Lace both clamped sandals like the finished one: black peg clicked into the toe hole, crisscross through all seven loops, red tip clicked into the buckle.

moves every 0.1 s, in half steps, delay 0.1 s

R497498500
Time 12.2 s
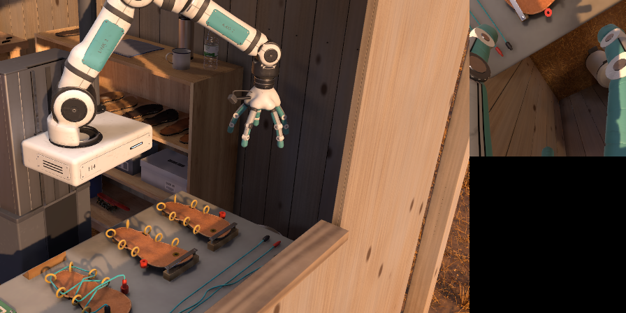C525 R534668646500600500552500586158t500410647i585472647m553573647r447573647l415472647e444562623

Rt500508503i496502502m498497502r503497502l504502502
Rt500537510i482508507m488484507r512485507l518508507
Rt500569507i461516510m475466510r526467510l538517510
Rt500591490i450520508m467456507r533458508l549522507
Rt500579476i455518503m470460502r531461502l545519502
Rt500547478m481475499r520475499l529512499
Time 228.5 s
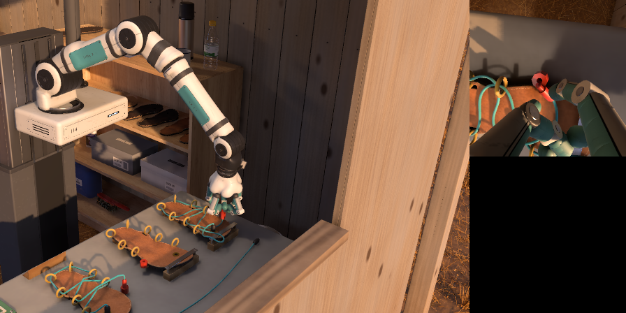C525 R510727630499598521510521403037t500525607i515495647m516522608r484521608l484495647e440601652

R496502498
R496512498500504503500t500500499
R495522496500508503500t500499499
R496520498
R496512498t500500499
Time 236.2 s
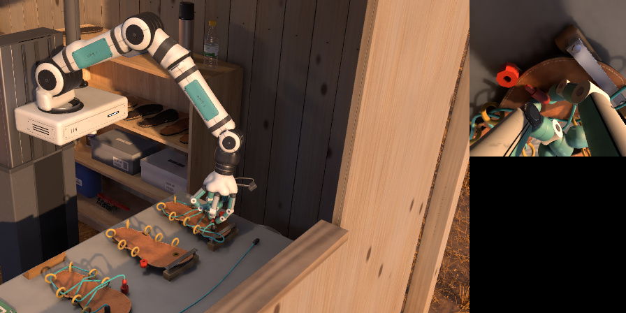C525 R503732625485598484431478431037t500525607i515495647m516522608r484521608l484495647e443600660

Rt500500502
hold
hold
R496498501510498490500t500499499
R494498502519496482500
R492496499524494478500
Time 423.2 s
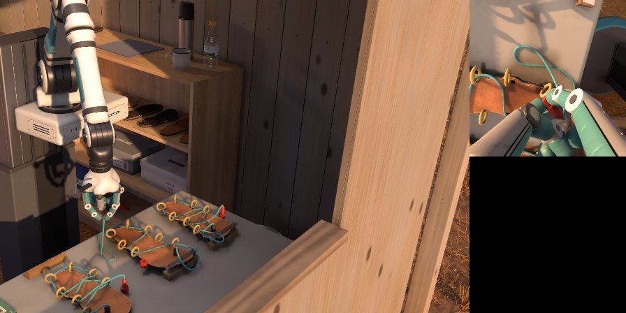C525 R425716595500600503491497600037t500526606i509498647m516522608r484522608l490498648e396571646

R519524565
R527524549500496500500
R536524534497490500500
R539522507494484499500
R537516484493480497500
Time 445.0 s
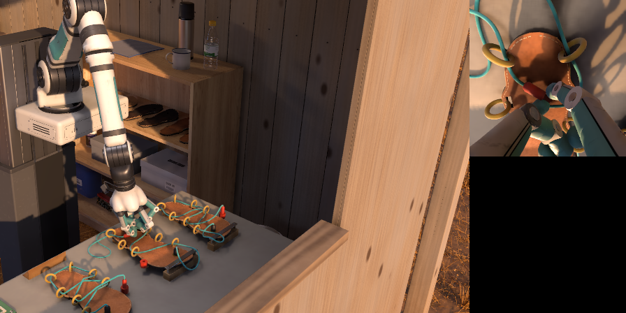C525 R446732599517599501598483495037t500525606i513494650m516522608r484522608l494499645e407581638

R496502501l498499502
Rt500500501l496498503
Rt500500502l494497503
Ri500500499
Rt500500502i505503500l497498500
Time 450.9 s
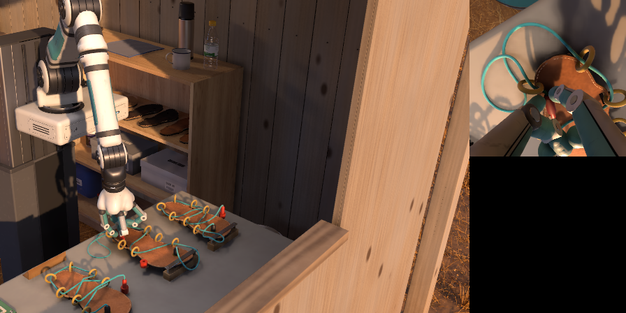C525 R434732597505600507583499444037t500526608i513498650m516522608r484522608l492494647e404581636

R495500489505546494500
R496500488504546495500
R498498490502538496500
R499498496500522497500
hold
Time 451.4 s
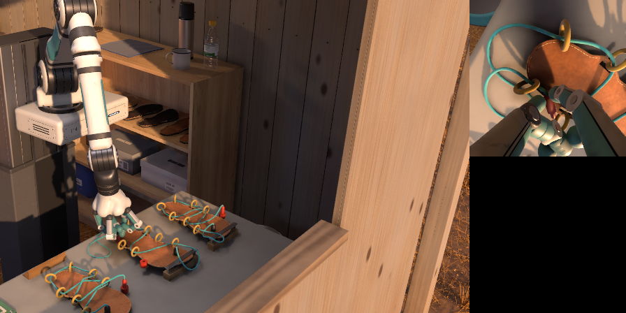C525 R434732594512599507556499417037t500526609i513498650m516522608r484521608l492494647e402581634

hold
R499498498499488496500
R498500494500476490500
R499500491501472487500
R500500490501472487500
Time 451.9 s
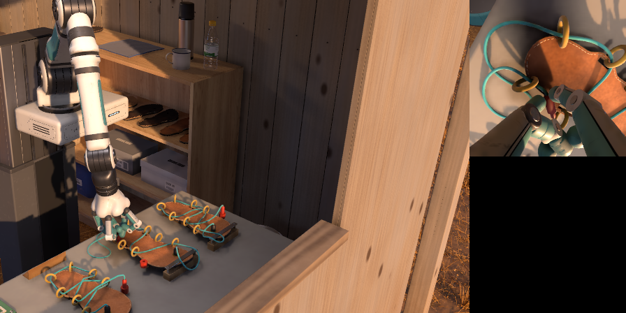C525 R434732593516598508563496423037t500526608i513498650m516522608r484521608l492494647e401582633

R501498492501472487500
R500500493502474489500
R499500491505478487500
R498500487509484481500
R498502487511486480500
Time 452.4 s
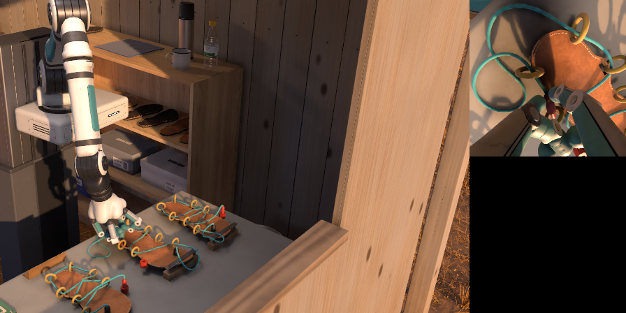C525 R435732591524596515578490438037t500526609i513498650m516522608r484522608l492494647e399584629

R498502487512486482500
R501502487510484486500
R504502488508482487500
R506502488509482489500
R505502489509482489500
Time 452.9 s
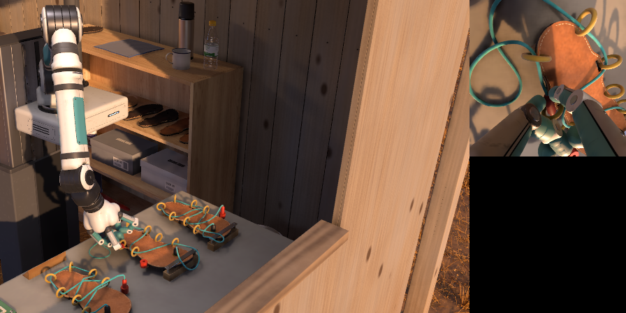C525 R436733587535589529585483450037t500526609i513498650m516522608r484521608l492494647e396592621

R501500494
R499500498
R498498501500500500500
hold
hold
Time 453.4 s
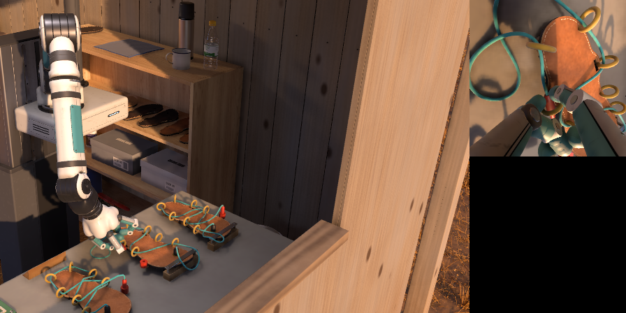C525 R436733586536587535587482455037t500526608i513498650m516522608r484522608l493494647e395595619

Rt500499499i502496500l497499501
Ri502494500
Ri502493500l496499500
Ri502495500l496499500
Rt500500501i504500500l496500500
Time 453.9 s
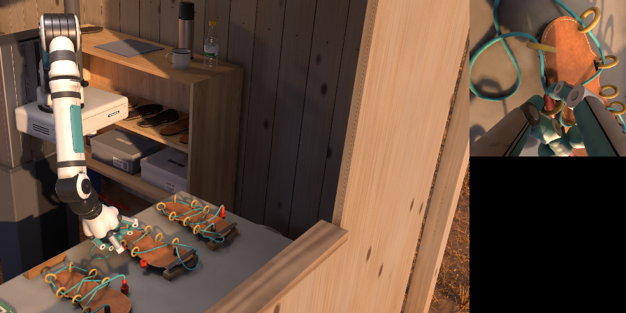C525 R436733586536587535587482455036t500525607i515492650m516522608r484521608l490493648e395595619

Ri504502500l496501500
Ri504502500l496501500
Rt500500498i501501499l497501500
Rl499501499
Ri498501498
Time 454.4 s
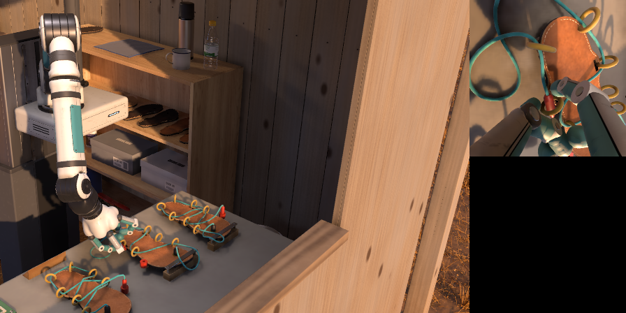C525 R436733586536587535587482455037t500525607i519493649m516522608r484521608l485494648e395595619

Ri498501498
Ri498501498
R498498501501500502500t500500501i498501499
R499492498507508507500t500500502
R498486497515518514500t500500502
R497482495519522516500t500500503
R495484493519520516500t500500502
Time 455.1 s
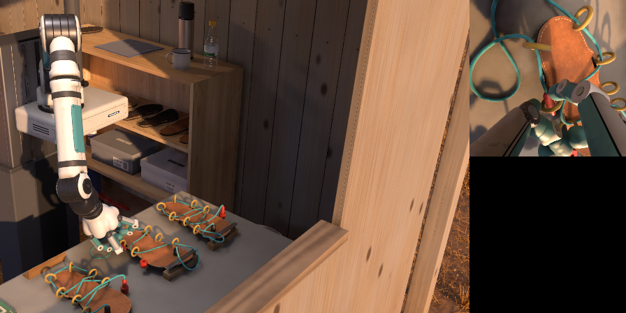C525 R436732585534586537585489448037t500525607i515495647m516522608r484522608l485494647e396595619

R504488485519512509500t500500499
R513492481518506502500
R513500481514512500500
R510504486508522501500t500500499
R506504491506528501500
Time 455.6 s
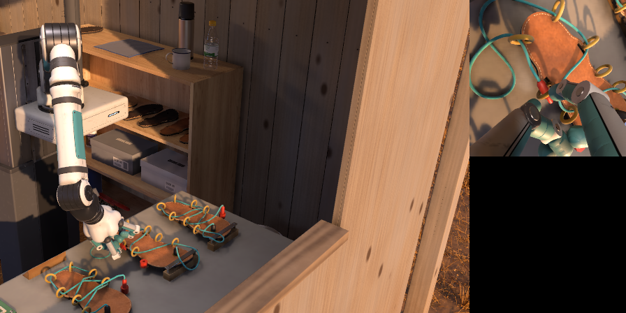C525 R438730581534582547576505436037t500525607i515495647m516522608r484522608l485494647e396601615

R507506495504526499500t500500501
R508514504503516500500
R508520511500506500500t500500502
R509516513t500500502
R507510510
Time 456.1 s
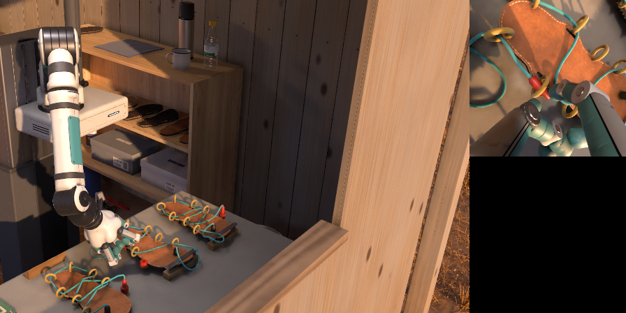C525 R440734581540581543566507425037t500525608i515495647m516522608r484522608l485494647e396603614

Rt500500499
Rt500499499
R498498501
Rt500500499
Ri497501500l503502500
Rt500500501
Ri497501500l503502500
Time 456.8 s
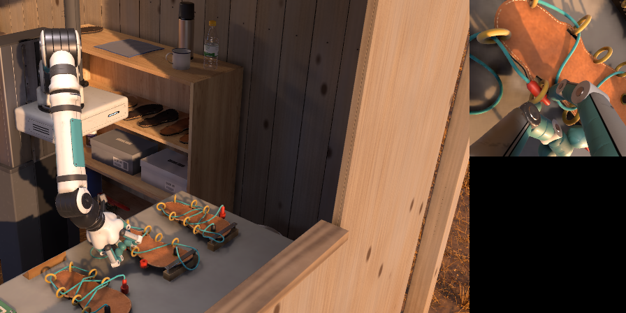C525 R441735582540581543566507425037t500525607i515495647m516522608r484522608l485495647e397603614

Rt500500502i497501500l504501500
Rt500500502i497501500
Ri497501500l504501500
Rt500500498i496501499
Rt500499499i496501499l504501499
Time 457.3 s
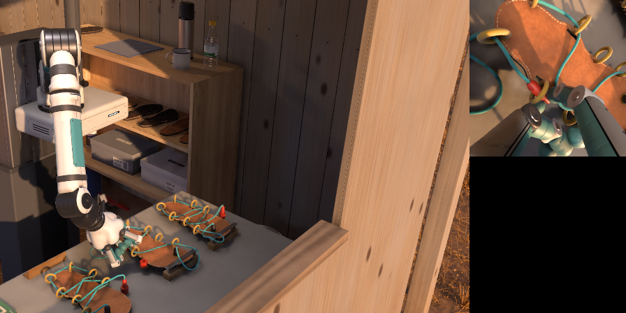C525 R441735581540581543566507425037t500525608i511496647m516522608r484522608l490497647e397603614

Rl504501499
Rt500500499i496501499l505501498
Rl506501497
Rt500501500i495502498l507501496
Rt500500501i493502497
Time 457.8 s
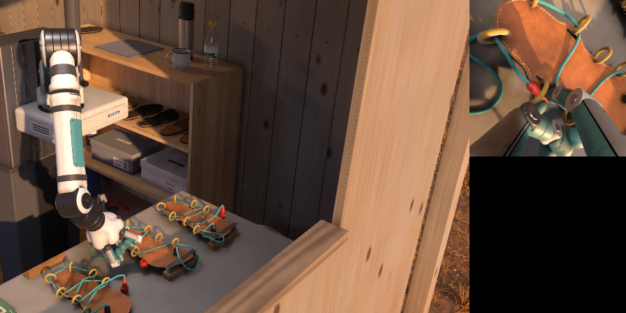C525 R441735581540581543566507425037t500525606i510497648m516522608r484522608l491498647e397603614

Rt500500502i493501496l507500496
R501496502490500502500
R503494500477502506500
R504490502473502507500
R504490502474502508500
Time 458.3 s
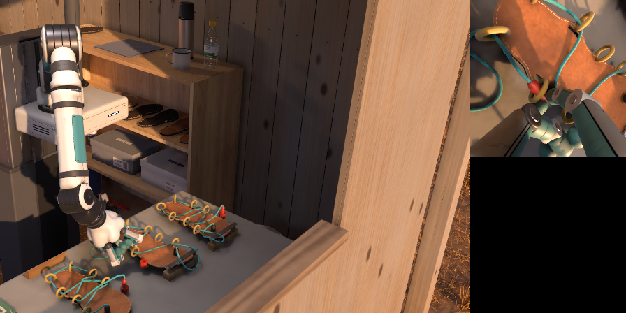C525 R442734581538586534565501424037t500525608i509498648m516522608r484522608l492498647e398597618

R504492499474506508500
R503492498476510507500
R503490500476510507500
R503490500479510508500
R503492500481510508500
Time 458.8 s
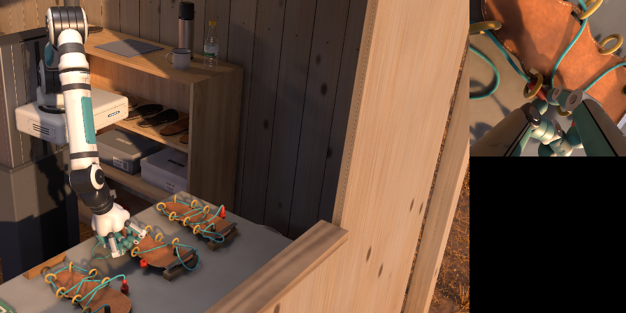C525 R443733580534593514561489421037t500526608i509498648m516522608r484522608l492498647e399590624

R500494500482512510500
R500494500482512510500
R500494500485514510500
R499494496489522512500
R499494491492530513500
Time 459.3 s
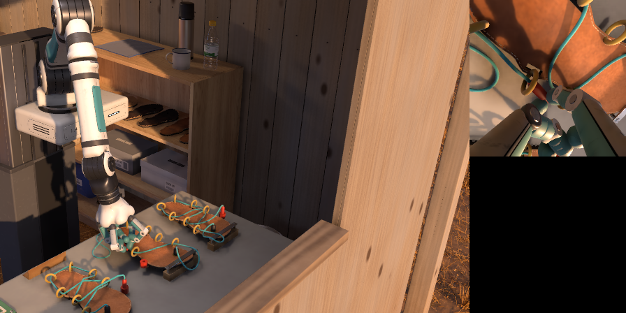C525 R443731579525597494552481416037t500526608i509498648m516522608r484522608l492498647e403584631

R498494490492534513500
R498494490494532512500
R498494490496532512500
R496496488498534514500
R498496490496528512500
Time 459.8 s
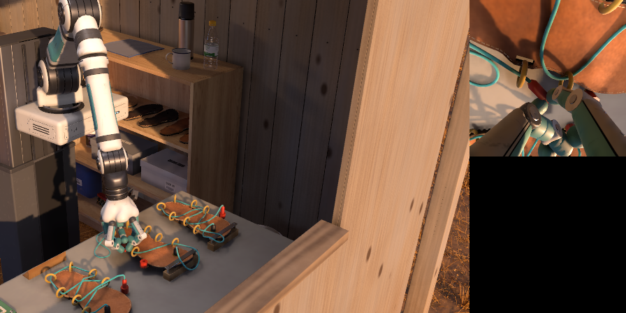C525 R442730576510598484528482406037t500525608i509498648m516522608r484521608l492498647e407584634

R498496494
R497496500498504501500
hold
hold
R509488489499492498500
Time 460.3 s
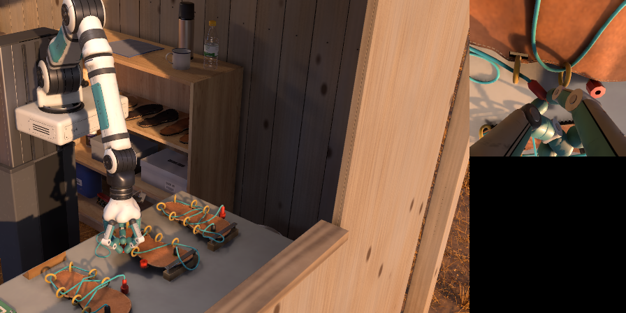C525 R442730574505598482519481404037t500526608i509498648m516522608r484521608l492498647e407584634

R517476476496484498500
R520470469495480496500
R521470471495480496500
R523470469496482498500
R524470471496486498500
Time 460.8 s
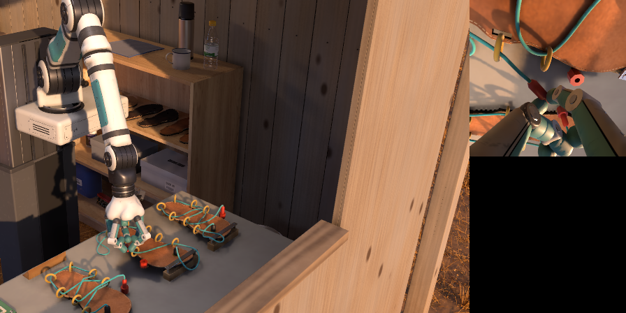C525 R447724567510597479533477408037t500525608i509498648m516522608r484521608l492498647e407583635

R525472470498486497500
R527472469499488498500
R529470468499488498500
R531468468497490500500
R532468465497490500500
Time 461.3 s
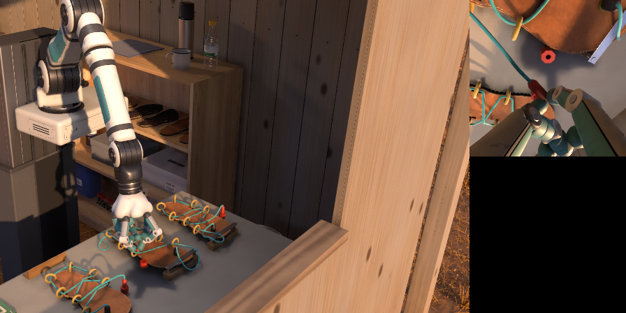C525 R455716559513597479543475413037t500526608i509498648m516522608r484521608l492498647e407585634

R532468463499492498500
R531468461499494498500
R528468460499496498500
R528468456
R525470456
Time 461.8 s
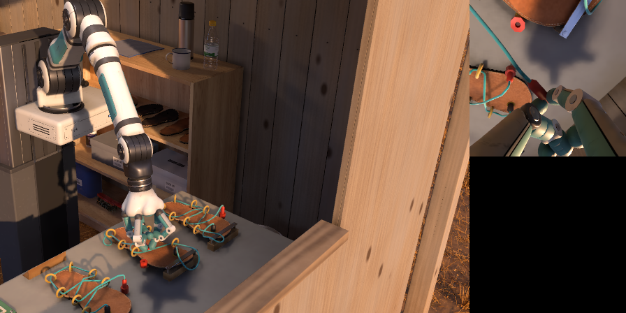C525 R464708548515597479548474416037t500525608i509498648m516522608r484521608l492498647e409589631

R524470454
R521470453
R521470453500504500500
R521472453
R519472455497504500500
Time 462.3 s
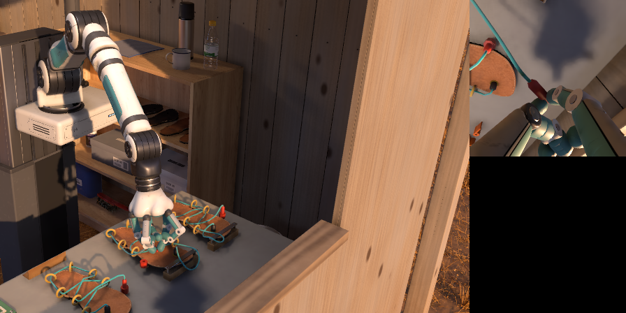C525 R470701535515597479547475415037t500526608i509498648m516522608r484521608l492498647e412596625

R517474459497504500500
R510482476
hold
hold
hold
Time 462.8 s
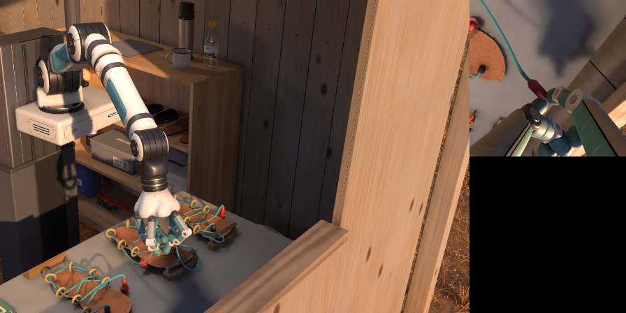C525 R473697528514596478545474415037t500525608i509498648m516522608r484521608l492498647e413600623

hold
hold
R477498526504480502500
R454498549509462506500
R444496559509454509500
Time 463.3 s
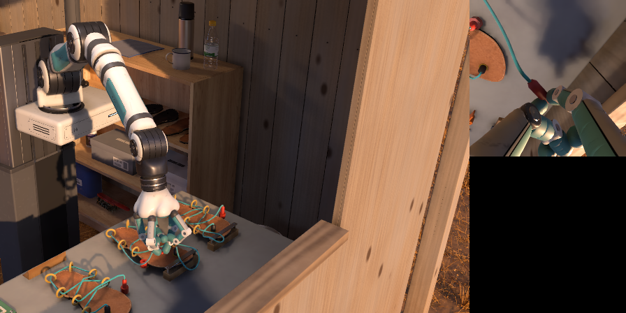C525 R472697530515597480550475417037t500526608i509498648m516522608r484521608l492498647e412599624

R445500558509452509500
R447502557509450509500
R449504556506450508500
R452508553504452509500
R452510551504452509500
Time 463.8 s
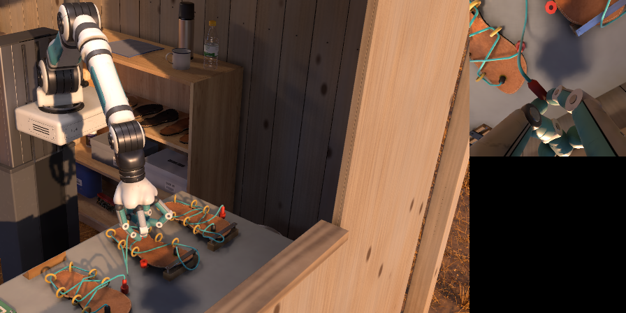C525 R458698546514599493583485446037t500525608i509498648m516522608r484522608l492498647e405588629

R452514551503452508500
R454516549503450508500
R460516548503450508500
R466520546500452507500
R471522542499452506500
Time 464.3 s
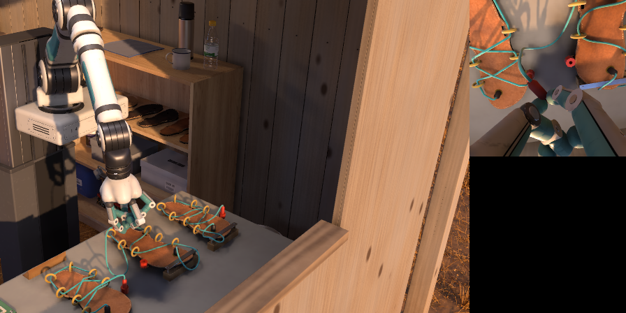C525 R445703560507600500599493492037t500525608i509498648m516522608r484521608l492498647e401581634

R475526542500450507500
R483528539500450507500
R491532536499452506500
R496534532498452504500
R499534530498452504500
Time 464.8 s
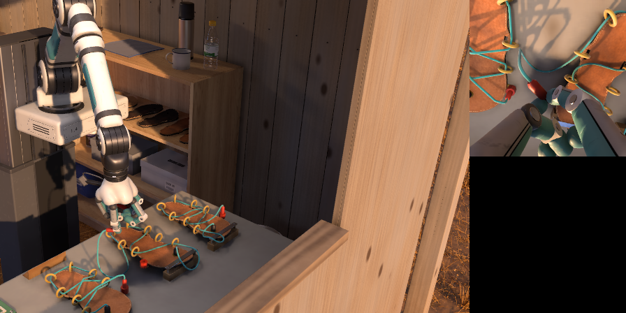C525 R440710569502600502595498532037t500526608i509498648m516522608r484521608l492498647e402580636

R501534533498450504500
R505534538497450502500
R508530543497452502500
R511526546498452501500
R511522551500452500500
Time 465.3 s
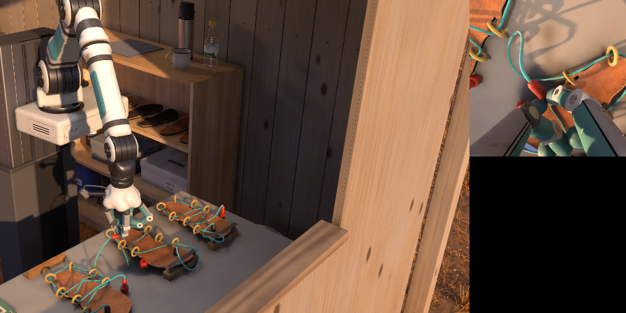C525 R442720580498600499567502574037t500525608i509498648m516522608r484521608l492498647e406581637

R512518555499454498500
R512516555499460498500
R511514554502464499500
R506516547504470499500
R501516543506476498500
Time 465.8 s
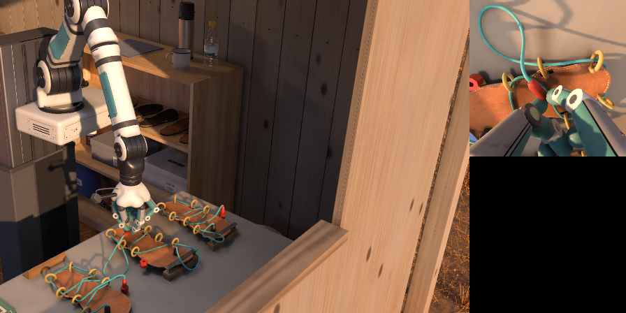C525 R445725594499600499534501594037t500526608i509498648m516522608r484521608l492498647e409580641

R496516537508482497500
R494516533509486496500
R493516529508490497500
R493514522509492499500
R495514513512496499500
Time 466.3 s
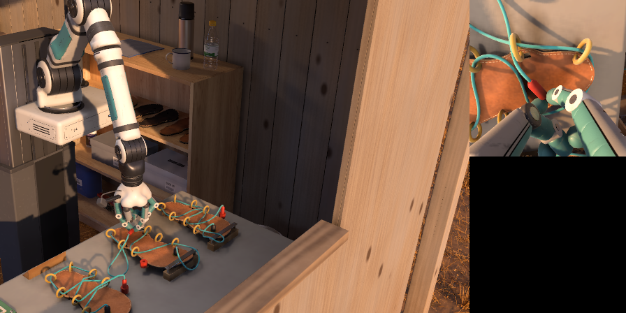C525 R445730603501600505520494598037t500525608i509498648m516522608r484521608l492498647e410581641

R497514502515498497500
R497508500510500498500
hold
R498498501
hold
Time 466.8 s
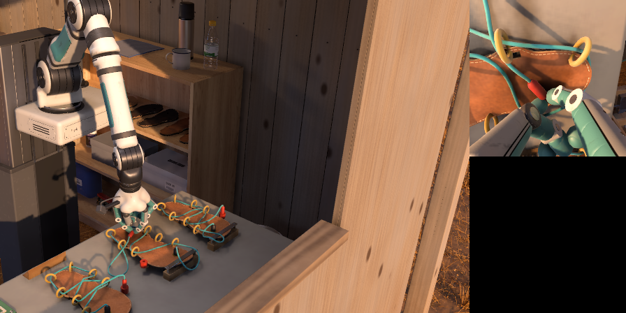C525 R444732604502599513519486597037t500526608i509498648m516522608r484521608l492498647e411583638

Ri504499500l497499500
Rt500500501
Rl496499500
Rt500499499i504499501l496499500
Rt500499499i503499500
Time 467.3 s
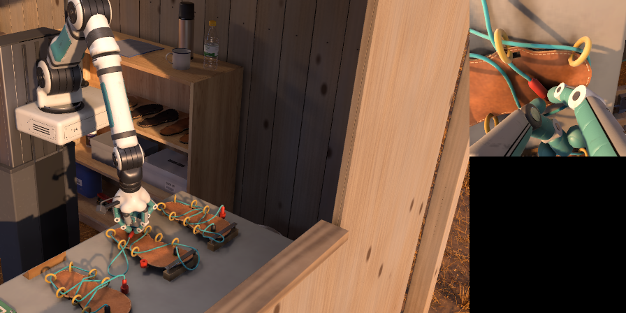C525 R444732604502599513519486597037t500526608i513497647m516522608r484521608l489497646e411583638

Ri503498500l497499500
Rt500500499l497499500
Ri500499499
Rt500500501
Ri500500499
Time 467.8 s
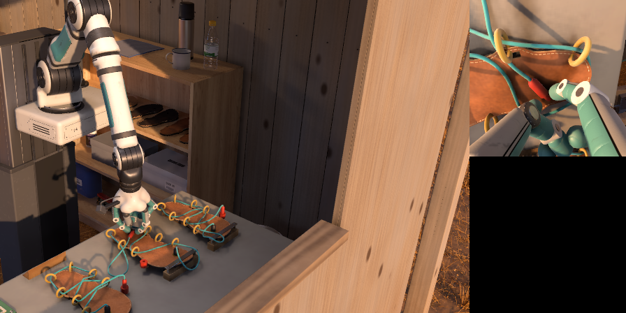C525 R444732604502599513519486597037t500525607i515495647m516522608r484522608l485495646e411583638

Rt500500502
Rt500500502
hold
R497500500t500500498
R496498491491500501500t500500499
R493498480484502501500t500500499
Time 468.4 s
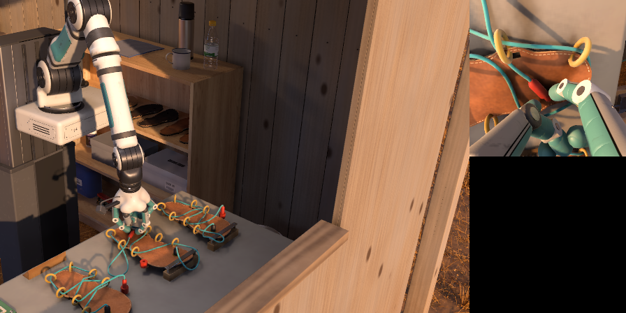C525 R444732603502599511519489597037t500525607i515495646m516522608r484522608l485495646e411583638

R491496477482502503500t500500499
R491498477482502503500t500500499
R496502483t500500501
R498506494496500501500
Rt500500502
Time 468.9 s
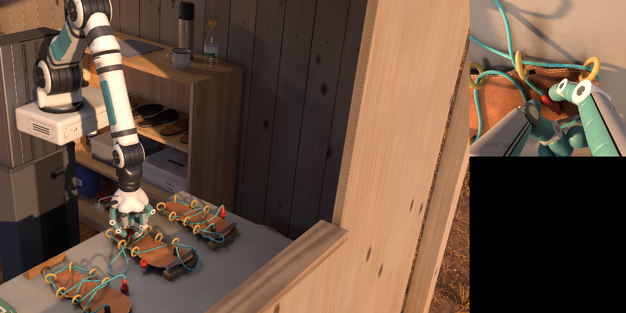C525 R443733598500600500521500598037t500525607i515495646m516522608r484522608l485495646e411582639

Rt500500502
hold
Rt500499499
Rt500499499i496501500l504501500
hold
Rt500500499
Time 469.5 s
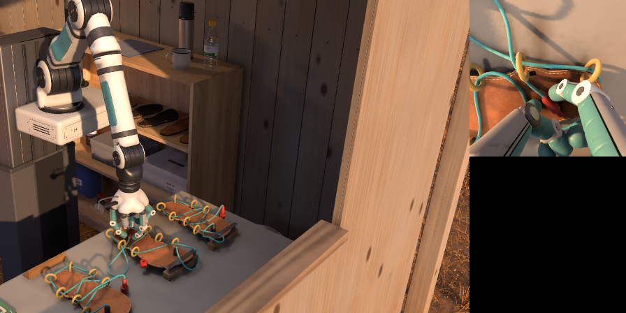C525 R443733598500600500521500598037t500525607i513496647m516522608r484521608l487496647e411583639

Ri496501500l504501500
Rt500500501
Ri496501500l504501500
Rt500500502
Rt500500502
Rl504500499
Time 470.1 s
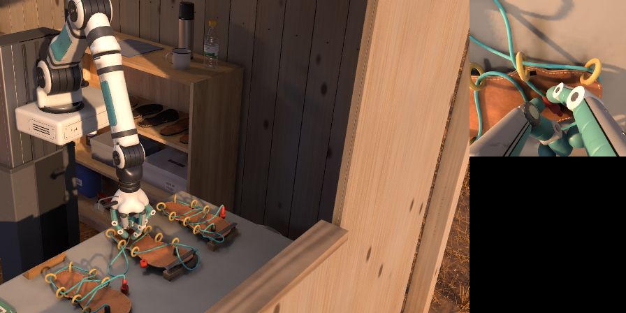C525 R443733598500600500521500598037t500525608i511496648m516522608r484522608l489497648e411582639

Rt500500498i496501499l505500499
Rt500499499l506500498
hold
R497502502
hold
R497500502
R497498502
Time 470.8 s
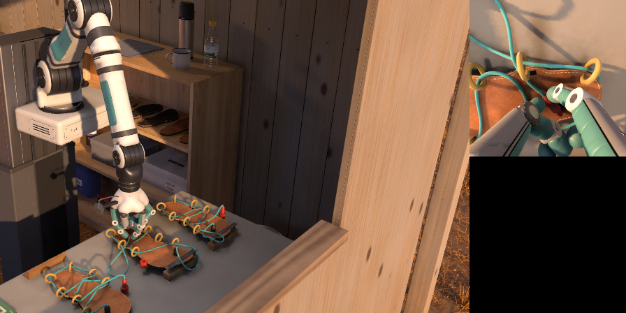C525 R443733598500600500521500598036t500525607i511497649m516522608r484522608l490497649e411582639

R498494501
R498492501
R498492501t500501502l502501498
Rt500501499i494501497
Rt500500498i492501496l502502498
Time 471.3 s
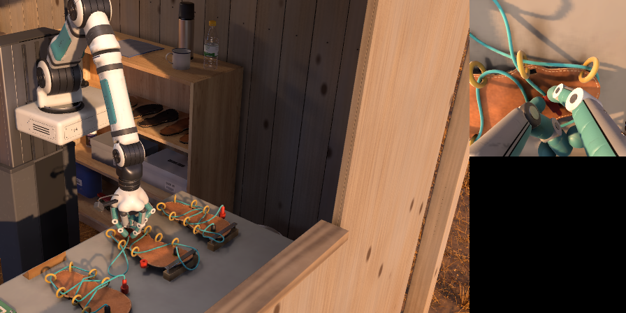C525 R443731598500600500521500598037t500525608i512497649m516522608r484522608l490497648e410581640

Rt500500498i491500496l505502497
R498500501500504500500i491500496l508502496
R502498499497520500500l509500496
R506496498494538502500
R506496498492546503500
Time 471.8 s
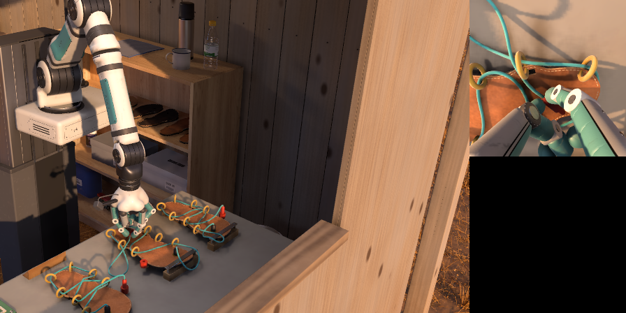C525 R443732598500600499526501596037t500525606i509496648m516522608r484522608l489498648e410582640

R507496500492546503500
R507496500493546505500
R510496500493548505500
R510498500493548505500
R510496500495548506500
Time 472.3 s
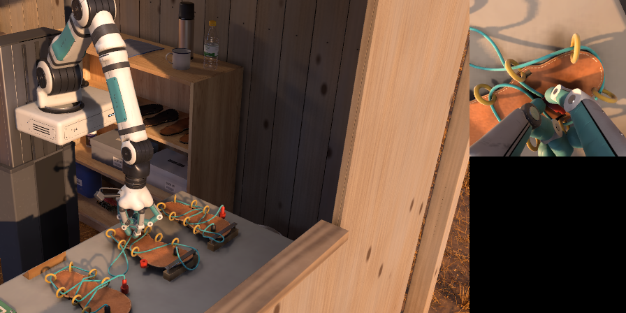C525 R446731597494600493567509573037t500525606i509496648m516522608r484522608l489498648e414582642

R511496502496548508500
R514496502495548506500
R514498502496548505500
R514498502497546507500
R514496502499546508500
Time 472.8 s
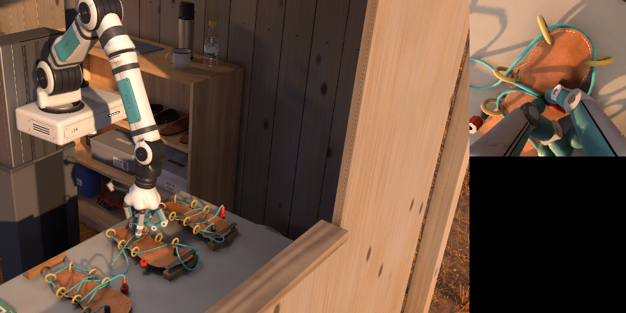C525 R449730597486599494590516541037t500525606i509496648m516522608r484522608l489498648e417584642

R516496501499548508500
R516496501500548507500
R518496502500546507500
R518498502500546507500
R518498502500544507500
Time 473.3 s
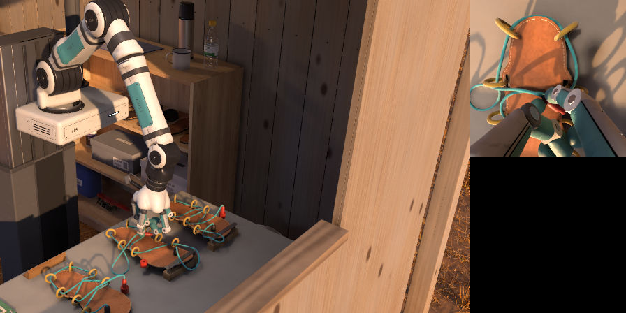C525 R454730598476597502597524495037t500525606i509496648m516522608r484522608l489498648e423590641

R510498500501528504500
hold
hold
hold
hold
